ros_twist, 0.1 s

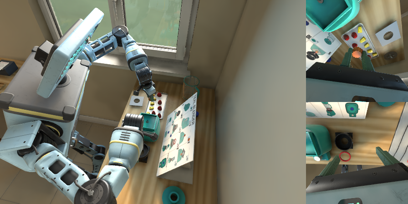R 400 -166 196, 0 0 -100, 0 -100 0, 110. L 481 204 162, 19 11 -98, -50 87 0, 29. Base. Camera 447 -607 1005, 4 68 -74, 100 -5 1

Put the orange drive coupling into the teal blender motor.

right_twist: {linear: {x: 0.000, y: 0.000, z: 0.000}, angular: {x: 0.00, y: 0.00, z: 0.00}}
right_gripper: {position: 0.110}
left_twist: {linear: {x: -0.041, y: -0.227, z: 0.016}, angular: {x: -0.02, y: 0.03, z: -0.39}}
left_gripper: {position: 0.015}
cmd_vel: {linear: {x: 0.000, y: 0.000}, angular: {z: 0.00}}
